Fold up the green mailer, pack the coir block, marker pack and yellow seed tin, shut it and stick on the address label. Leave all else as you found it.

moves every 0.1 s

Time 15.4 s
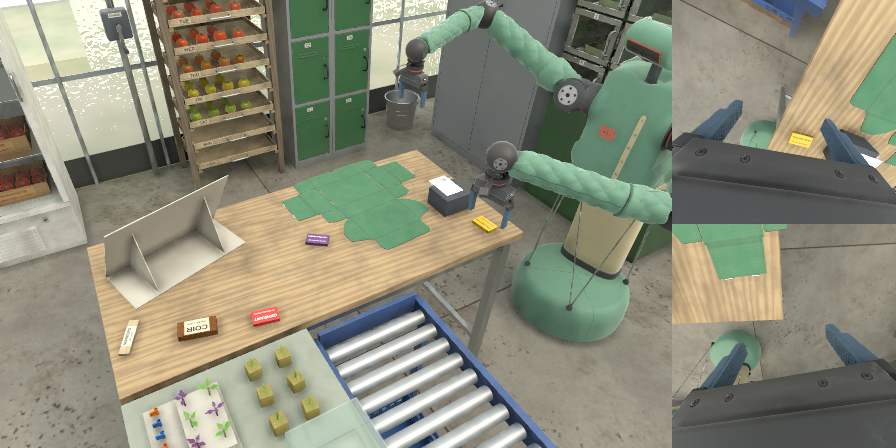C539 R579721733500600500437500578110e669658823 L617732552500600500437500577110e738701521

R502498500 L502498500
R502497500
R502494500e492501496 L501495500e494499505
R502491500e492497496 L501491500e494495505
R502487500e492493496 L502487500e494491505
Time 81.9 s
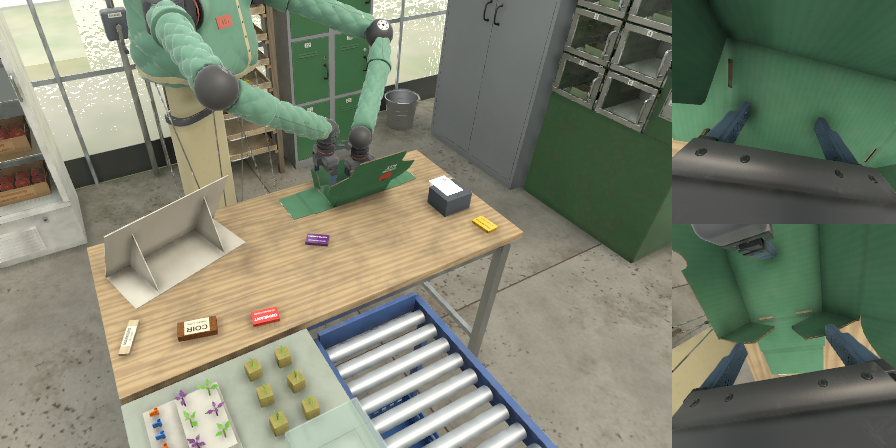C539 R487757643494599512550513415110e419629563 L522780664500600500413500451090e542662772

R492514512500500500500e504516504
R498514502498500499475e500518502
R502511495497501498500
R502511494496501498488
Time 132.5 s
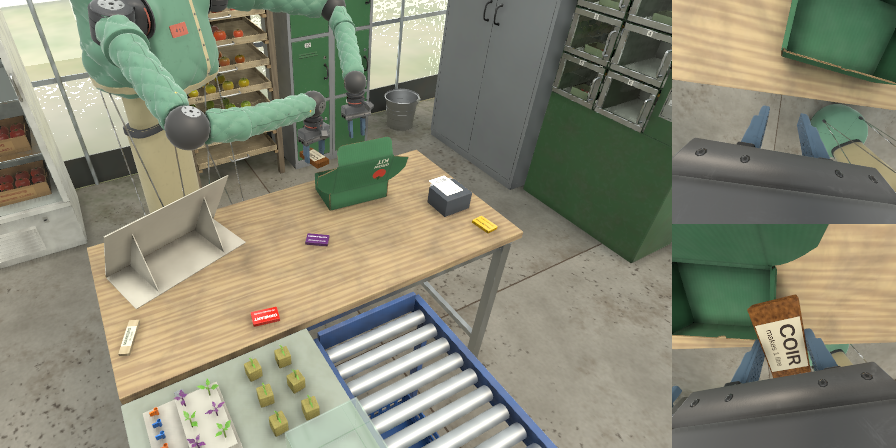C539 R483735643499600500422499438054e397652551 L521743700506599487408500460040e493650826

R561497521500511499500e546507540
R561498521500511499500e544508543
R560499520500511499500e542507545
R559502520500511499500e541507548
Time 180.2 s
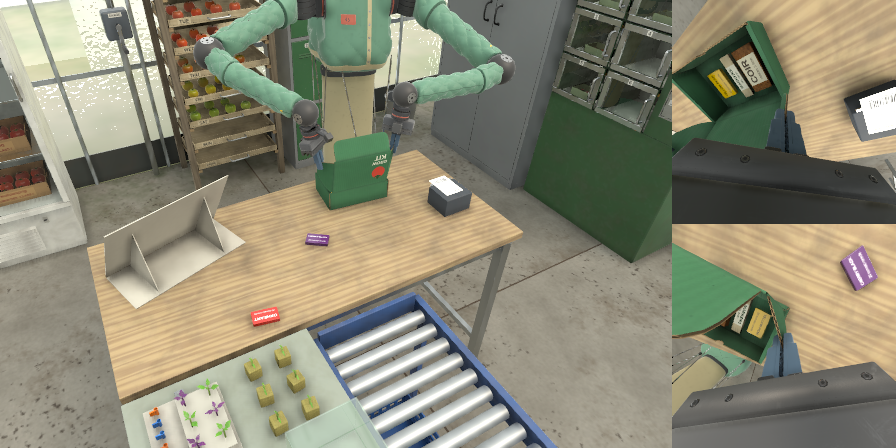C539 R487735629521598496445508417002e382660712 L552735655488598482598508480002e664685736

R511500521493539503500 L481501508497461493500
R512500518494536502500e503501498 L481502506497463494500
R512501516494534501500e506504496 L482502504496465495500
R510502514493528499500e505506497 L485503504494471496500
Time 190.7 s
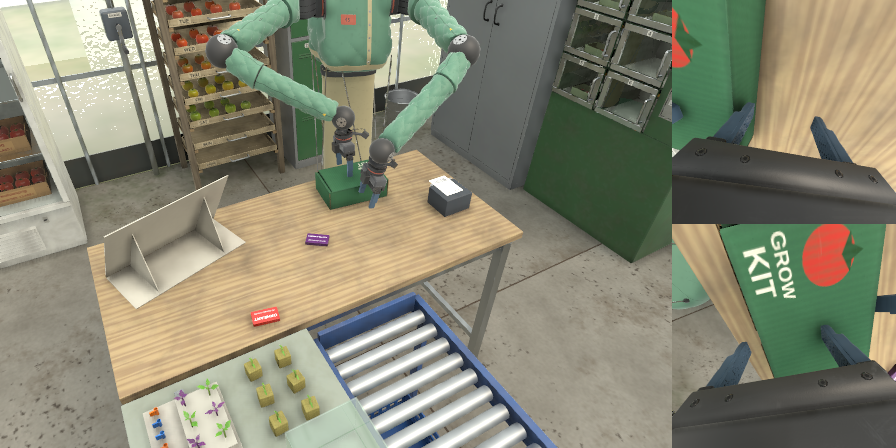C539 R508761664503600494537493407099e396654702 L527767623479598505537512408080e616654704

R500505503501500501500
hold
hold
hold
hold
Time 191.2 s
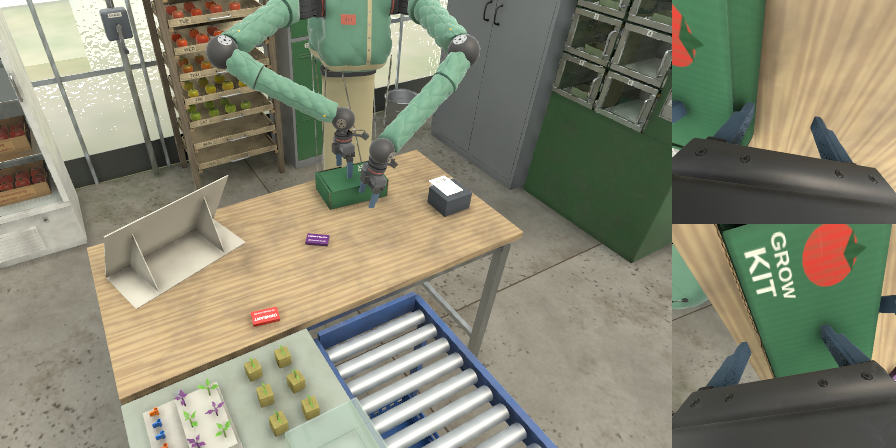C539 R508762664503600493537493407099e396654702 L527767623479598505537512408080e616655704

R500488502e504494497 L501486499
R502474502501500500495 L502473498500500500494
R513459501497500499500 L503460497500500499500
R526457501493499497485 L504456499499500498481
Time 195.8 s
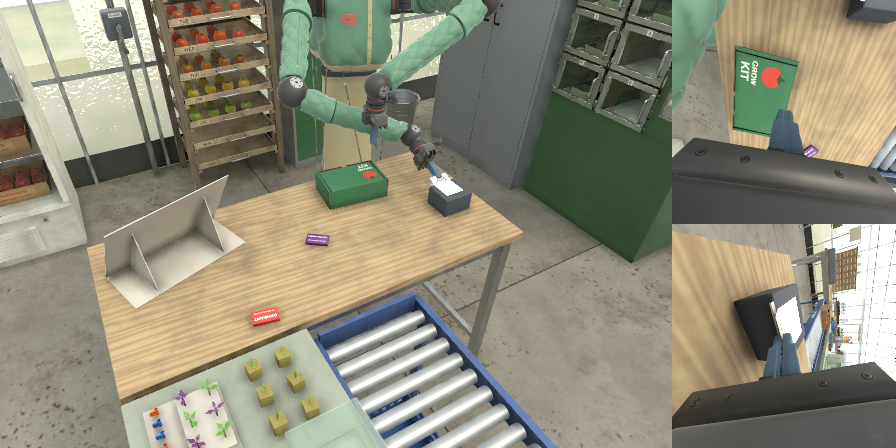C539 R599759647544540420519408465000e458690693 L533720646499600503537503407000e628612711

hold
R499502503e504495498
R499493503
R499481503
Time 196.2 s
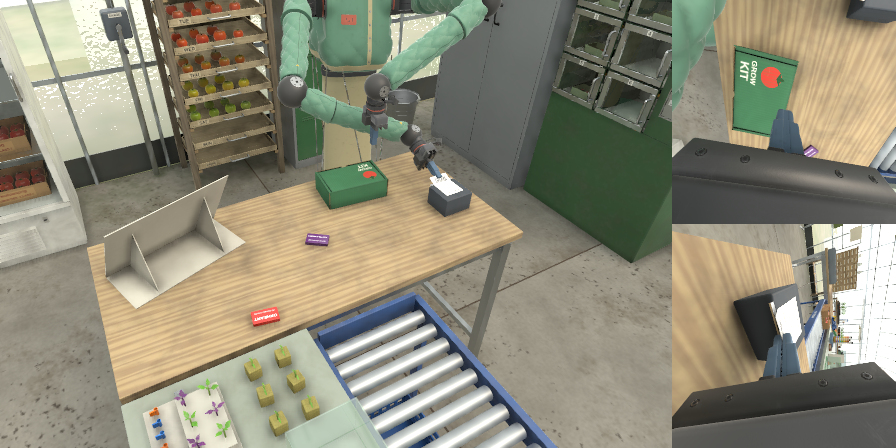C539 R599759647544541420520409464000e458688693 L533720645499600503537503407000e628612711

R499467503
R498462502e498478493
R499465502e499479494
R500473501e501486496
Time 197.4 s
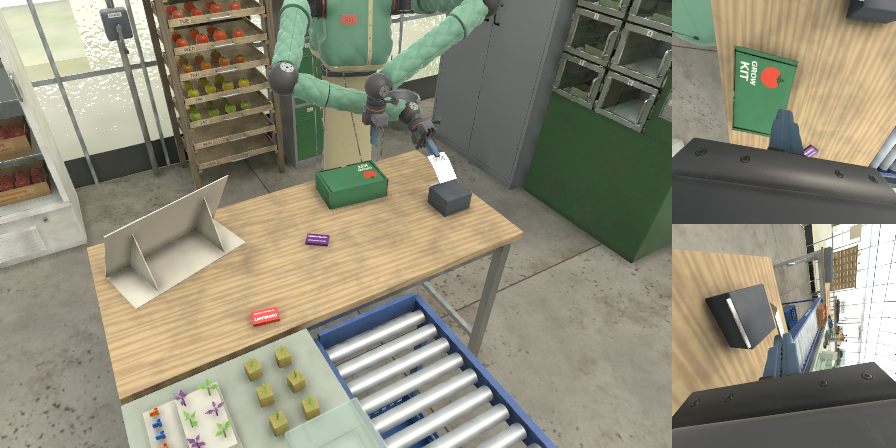C539 R592736649543542420520409463000e448673689 L533720645499600503537503407000e628611711

R433496507500502500500e442495508
R431498508500503500500e441495511
R431499508500503500500e440497515
R432499508500503500500e440496518
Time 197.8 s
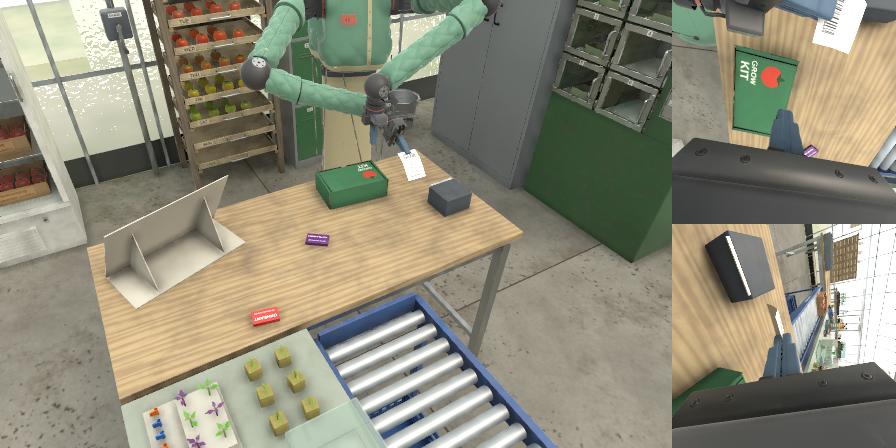C539 R564735652540542419519409462000e423670693 L533720645499600503537503407000e628612711

R431500508500503500500e440497522
R433499508500503500500e442494524
R433499508500503500500e443493527
R433499508500503500500e443494531 L501501501
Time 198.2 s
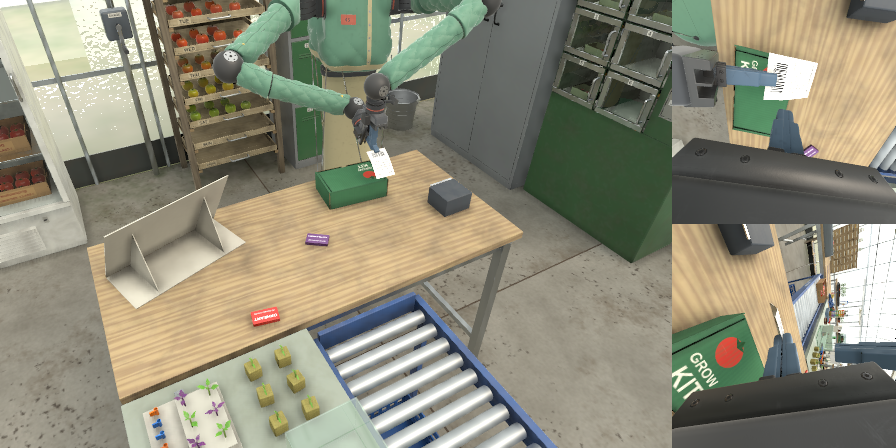C539 R535735655537542417517409461000e397667704 L533720645499600503537503407000e628612711

R434501508500503500500e445495534 L501512501
R439504507e451495534 L502524501
R456513505e469501525 L502536501
R477520503500501501500e488509512 L502542500
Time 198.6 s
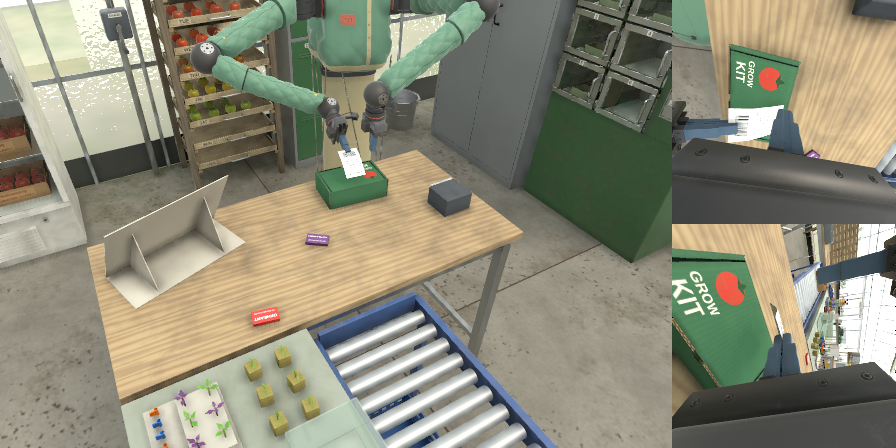C539 R511737657534542416516409461000e376666718 L533727645499600503537503407000e627617710

R493515502e500508502 L501539500
R500505501 L502530500
L502515501
hold
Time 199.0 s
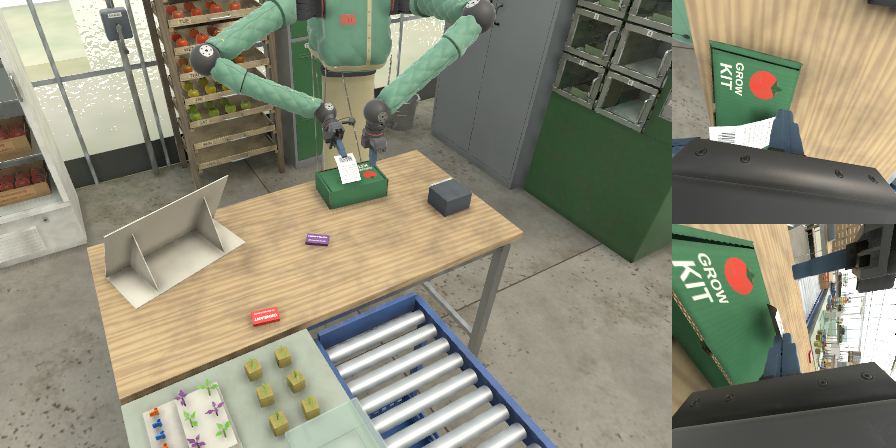C539 R508742657534543416516410460000e375667719 L533743645499600503537503407000e625625708

hold
hold
hold
hold
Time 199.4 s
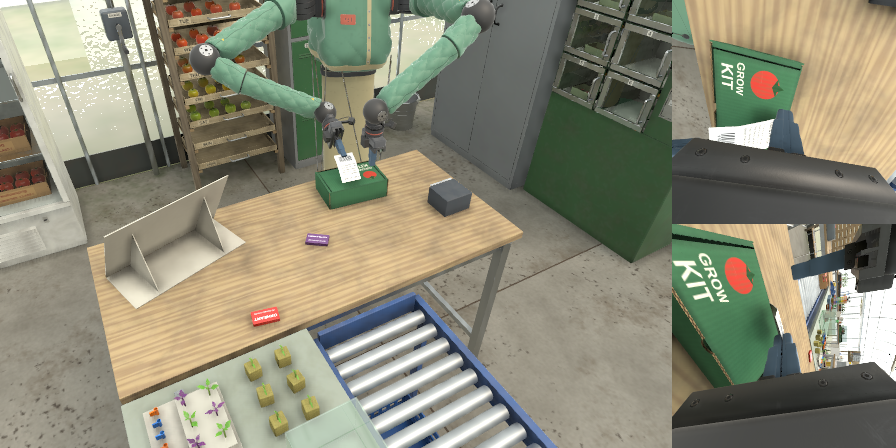C539 R507742658534543416516410460000e375667719 L533742645499600503537503407000e625625708

R502499500
R503499501 L502499501
hold
hold
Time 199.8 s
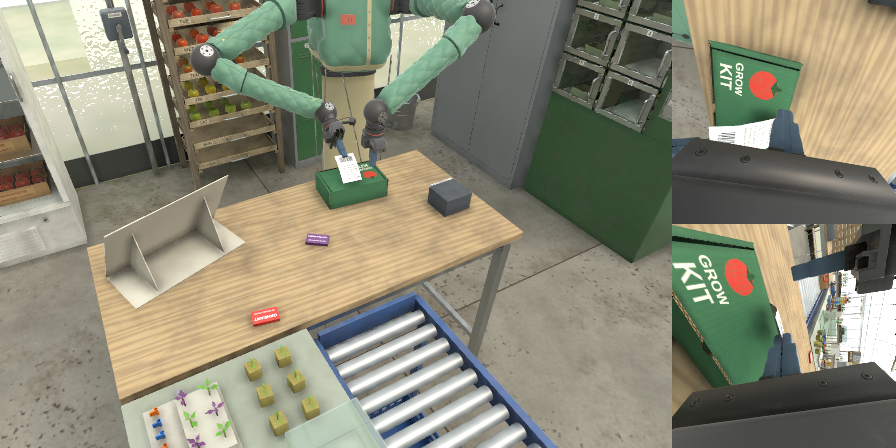C539 R508742657534543416516410460000e376668718 L533743645499600503537503407000e625625708

R501498501
L501499501
R501502501498500499500 L497500500
R500510503495500498500 L489502499
R499516505493500497500 L478505498
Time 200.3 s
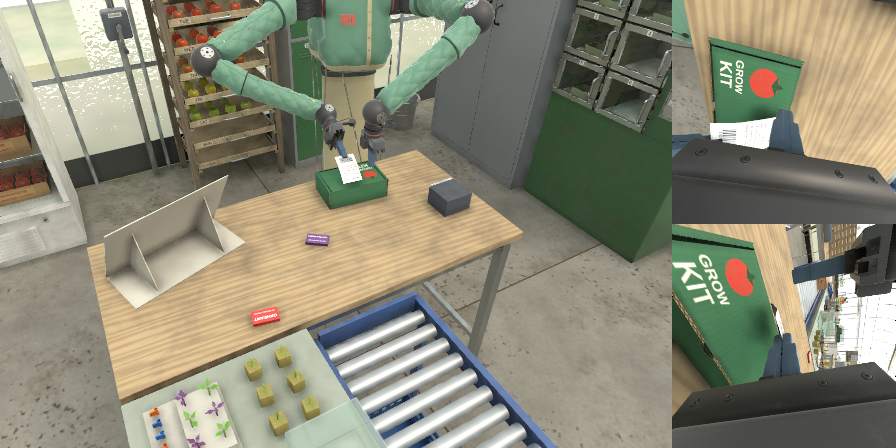C539 R508744657534540415515408463000e376670719 L531743644499600503537503407000e623626707

R498518506492500497500 L467510496
R498517507492500497500 L467517497e462521488
R499516507492500497500e504520503 L476526501e468525490
R500514507493499497500 L489528503
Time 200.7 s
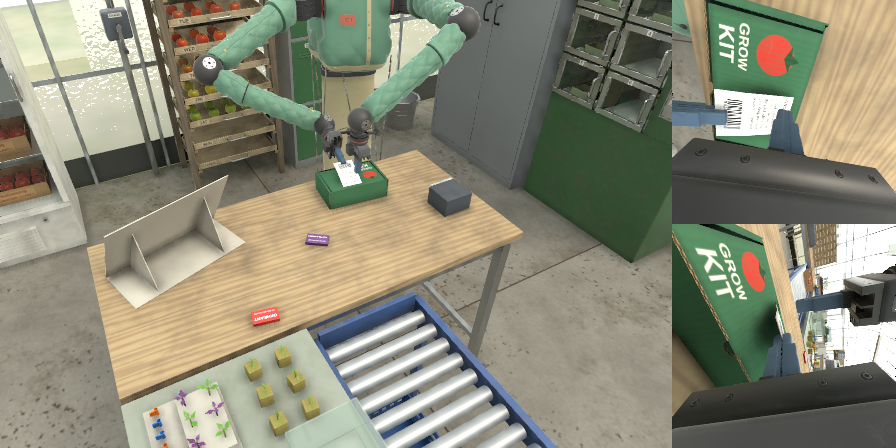C539 R507752659536528411510404474000e376680722 L519751643499600503537503407000e611631703

R501512506493500498500 L498523503499500500500
R501510505495500498500 L501516502
R501504504497500499500 L501513502
R500499502499500500513 L501509501
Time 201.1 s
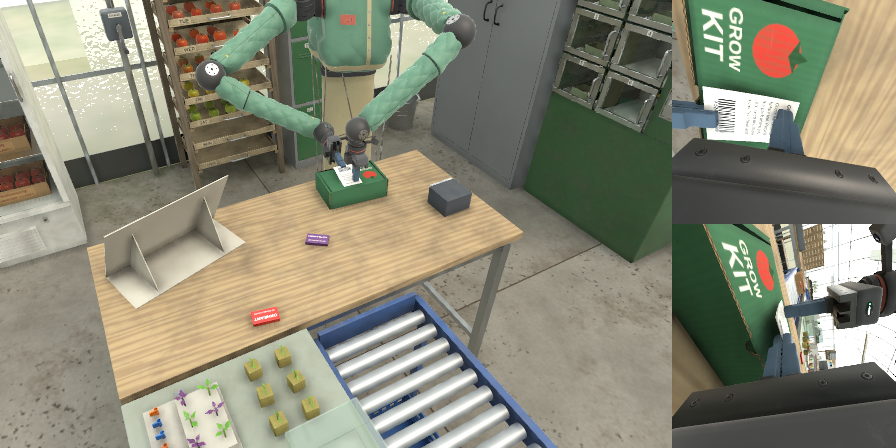C539 R507756661537521409508402481000e377685724 L518760644499600502537502407000e609637702

L501504501
hold
R500499501
R499499505502500501500
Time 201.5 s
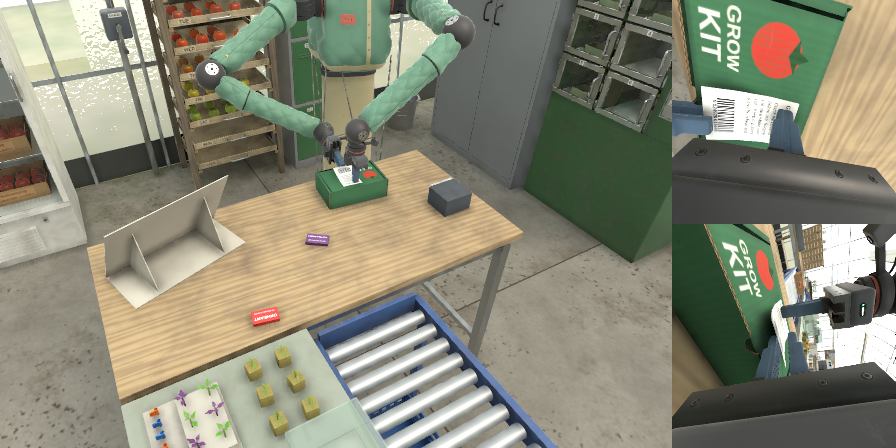C539 R507756661537521409508402481013e376685724 L518760644499600502537502407000e609638702

R495498514506500502500
R492497523509500504500e491486502
R490496527511500505500e489483503
R491503527511500505500e491488503
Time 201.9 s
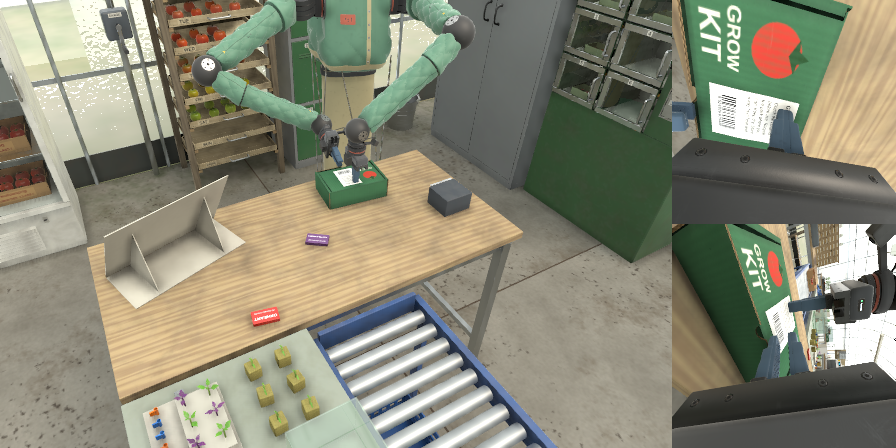C539 R503755669535533412512406470013e372680725 L518760644499600502537502407000e609638702

R493518521509500503500e498499502
R497527510506500502500 L499502505
R502524498 L496502515
R505515493 L492502525
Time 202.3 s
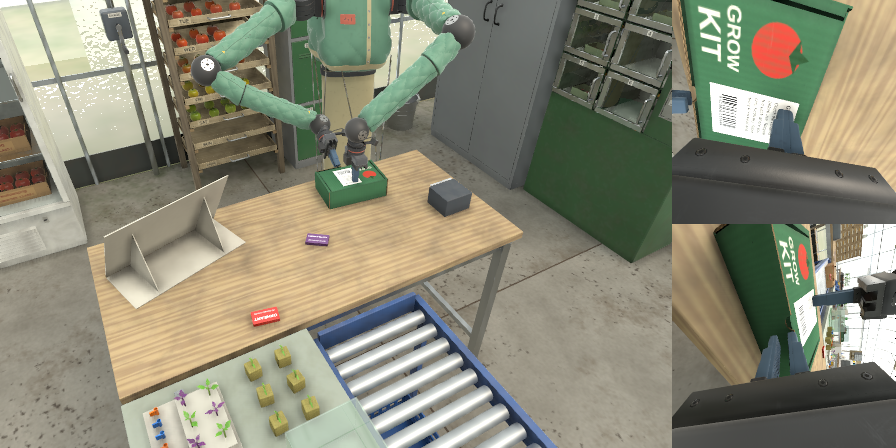C539 R502765673534542416516409461013e373682726 L517760645499600502537502407000e609637702

R503505495 L490503529
L488503531
R501500499 L488503531
L488503531
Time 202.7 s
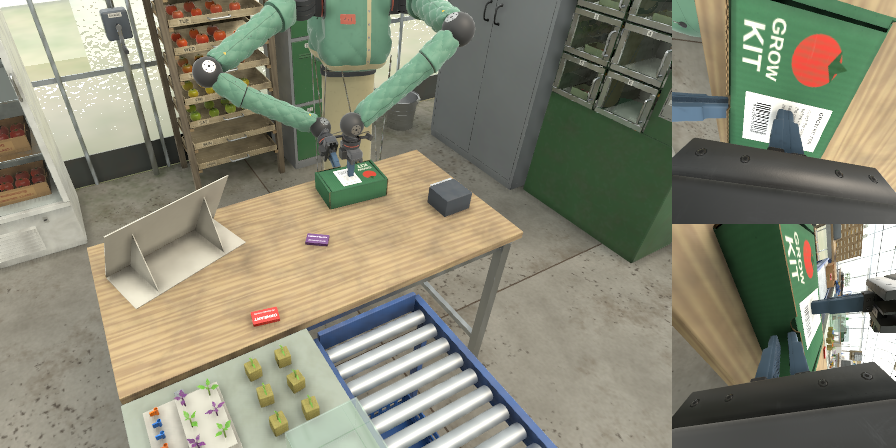C539 R502766673534542416515409461013e373683726 L513761656500600501537501407000e608635702

L490502529e491503498
L492498521
L497490507
L501485486
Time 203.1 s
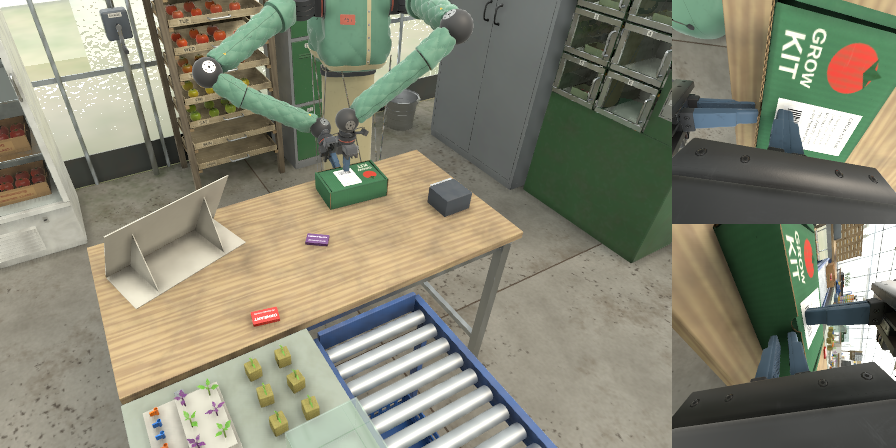C539 R502766672534542416515409461013e374683726 L510760663500600502537502407000e607632702

L504488465
L503494452
L503498452
L502503462
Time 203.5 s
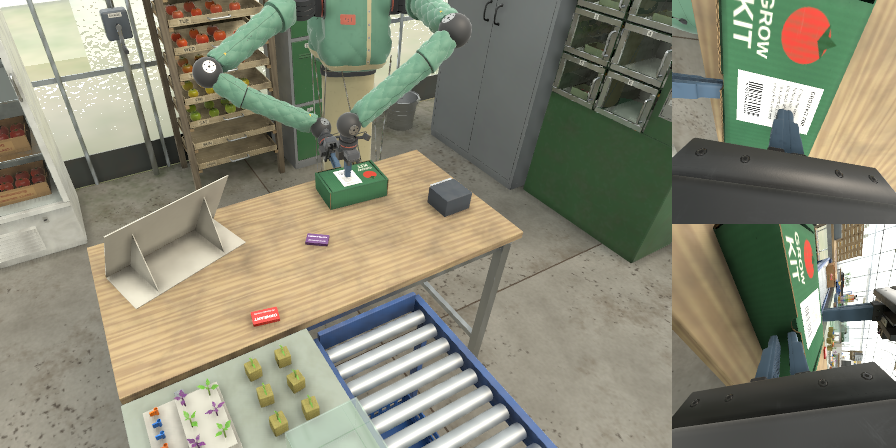C539 R502766672534542416516409461013e374683725 L511757646499600503537503407000e605637701

L501509479e484520497
L499511499
L496506514
L492503525
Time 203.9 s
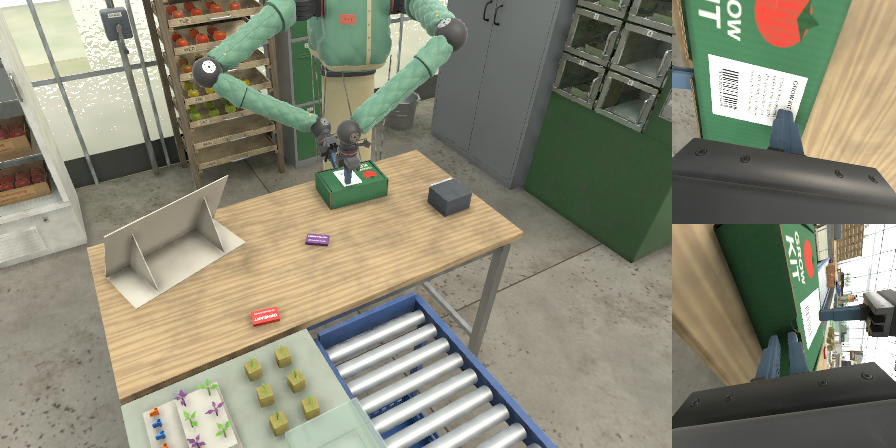C539 R502766672534542416516409461013e374683726 L510760642499600502537502407000e602639701

L489503530
L488503531
L488503532
L489503531
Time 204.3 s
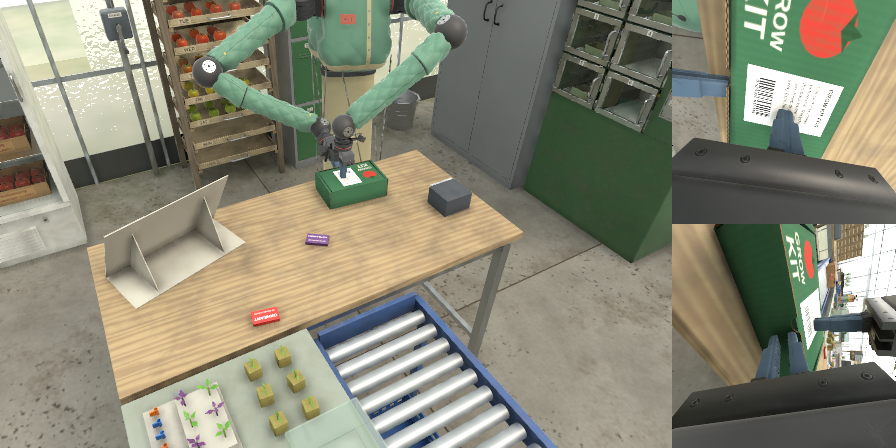C539 R502766672534542416516409461013e374683726 L506761653499600502537502407000e601637701

L490503530
R500497503 L493497524501500500510
R496493512 L498484514501500501506e499495500
R488486518500500500522 L506468506501500501523
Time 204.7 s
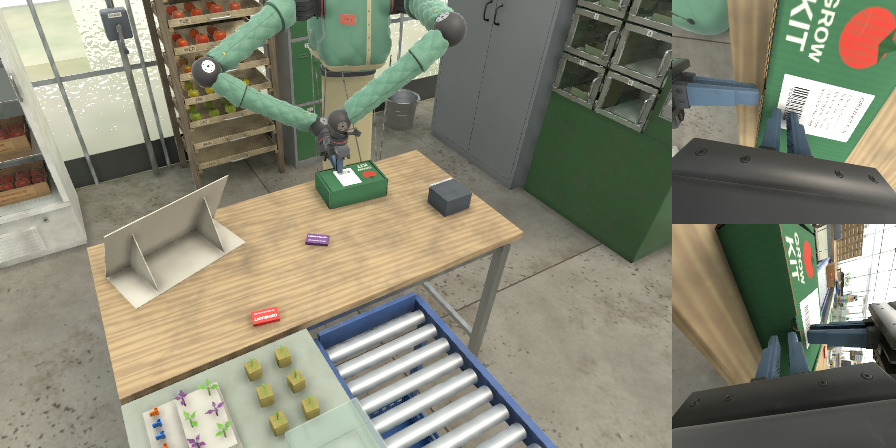C539 R501766674534542416516409461013e372683727 L502759662499600502537502407010e601633701

R477475518e477481516 L518457502
R470468515500500500540 L526453503500500500540
R467465512500500500526 L530451502500500500533
R471468509500500500517 L527456503500500500525
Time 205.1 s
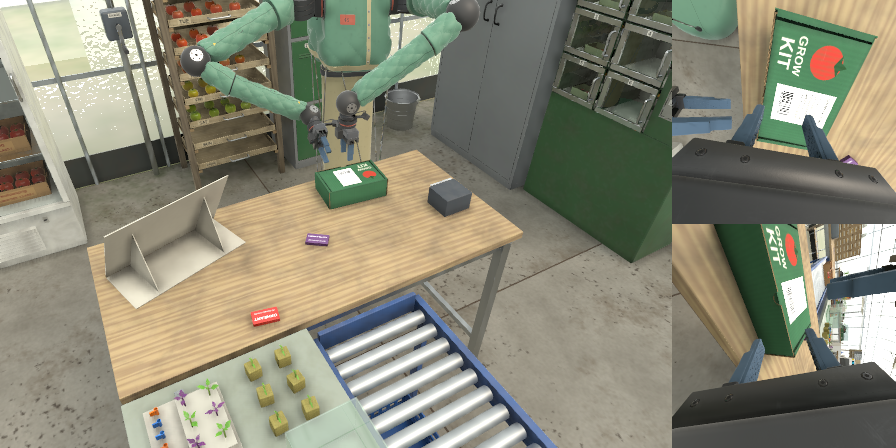C539 R490754680534542416515409461058e360674736 L511741662499600502537502407056e612620705

R476474505 L523464502
R485484503 L515478501e509492504
L508489500
hold
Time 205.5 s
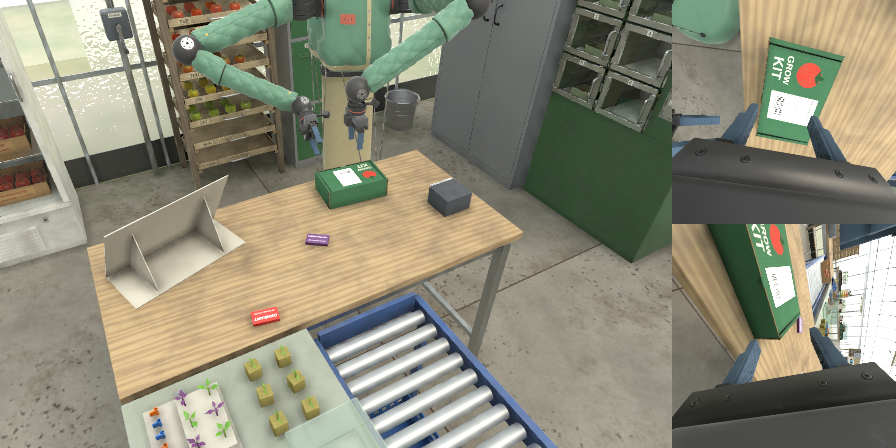C539 R482747682534542416515409460070e352668744 L518730663499600502537502407069e620613708

R501499501
hold
hold
hold
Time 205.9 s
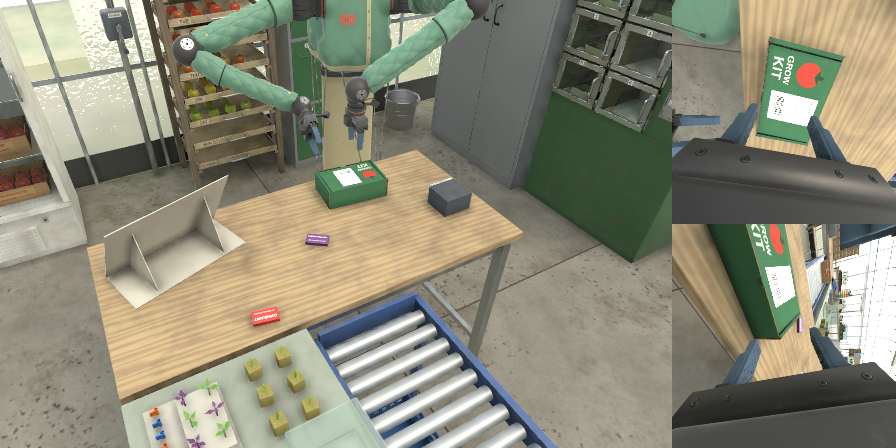C539 R482747681534542416515409460070e352668744 L518730663499600502537502407069e620613708

R500498502 L501498503
R500498502
hold
hold
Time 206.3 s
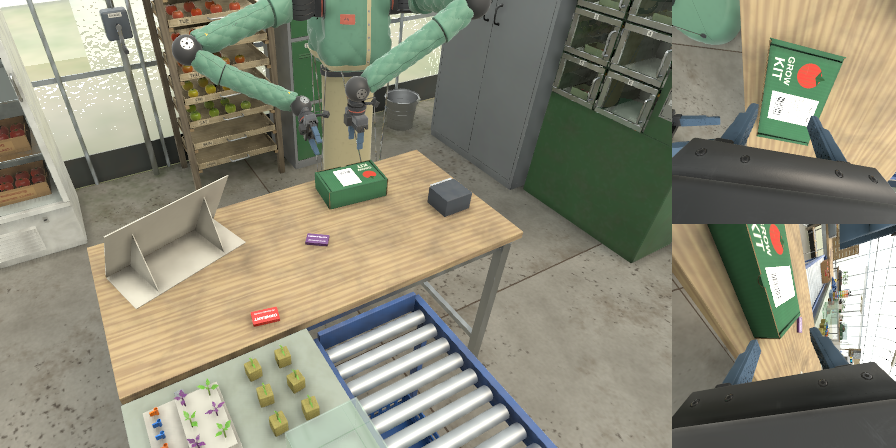C539 R482747682534542416515409461070e352668744 L518730663499600502537502407069e620613708

hold
hold
hold
hold
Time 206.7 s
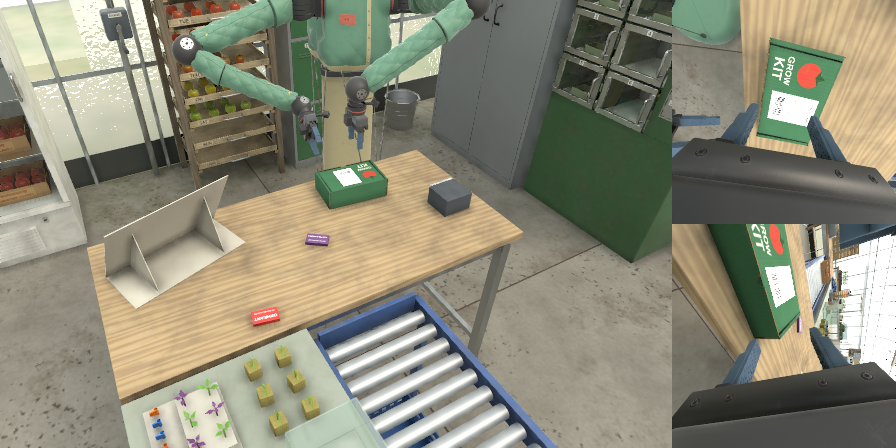C539 R482747682534542416515409461070e352668744 L518730663499600502537502407069e620613708

hold
hold
hold
hold
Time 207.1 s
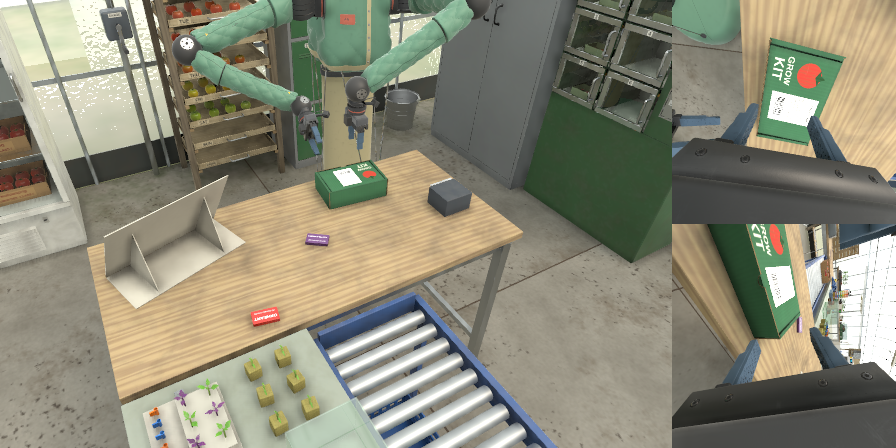C539 R482747682534542416515409461070e352668744 L518730663499600502537502407069e620613708

done
